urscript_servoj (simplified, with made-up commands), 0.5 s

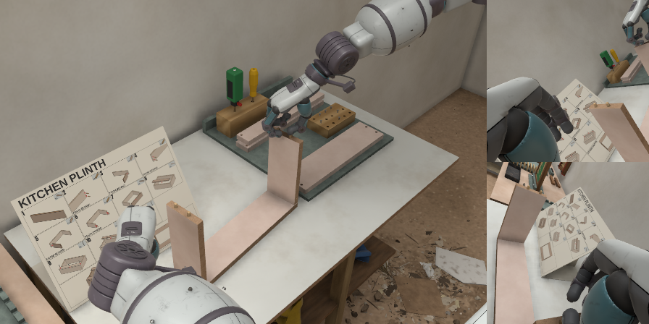R joints 108 50 -112 108 72 -32 23, 684 -110 248, 5 5 -100, 70 71 7, 3, tips 24 42 130, 27 76 135, 8 54 93. L joints 90 76 -90 92 140 -36 -66, 704 419 301, 26 -30 -92, -60 70 -39, 50, tips 21 -23 153, 30 -94 154, 6 -93 155. Torso joints 547. Base. Camera 189 902 1078, 40 -66 -63, -85 -52 0
right: servoj([1.8763, 0.8665, -1.9608, 1.8865, 1.2627, -0.5628, 0.3942])
right: rq_move(248)
right: set_thumb([0.024, 0.042, 0.130])
right: set_index([0.027, 0.076, 0.135])
right: set_middle([0.008, 0.054, 0.093])
left: servoj([1.5671, 1.3235, -1.5685, 1.6036, 2.4479, -0.6197, -1.1457])
left: rq_move(148)
left: set_thumb([0.021, -0.023, 0.153])
left: set_index([0.030, -0.094, 0.154])
left: set_middle([0.006, -0.093, 0.155])
set_torso([0.547])
set_base([0.000, 0.000, 0.0000])

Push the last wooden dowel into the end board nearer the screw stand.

right: servoj([1.8595, 0.8596, -1.9635, 1.8741, 1.2421, -0.5504, 0.4002])
right: rq_move(239)
right: set_thumb([0.024, 0.037, 0.136])
right: set_index([0.027, 0.077, 0.135])
right: set_middle([0.009, 0.054, 0.093])
left: servoj([1.5732, 1.3198, -1.5657, 1.5978, 2.4460, -0.6238, -1.1428])
left: rq_move(147)
left: set_thumb([0.022, -0.023, 0.153])
set_torso([0.545])
set_base([0.000, 0.000, 0.0003])
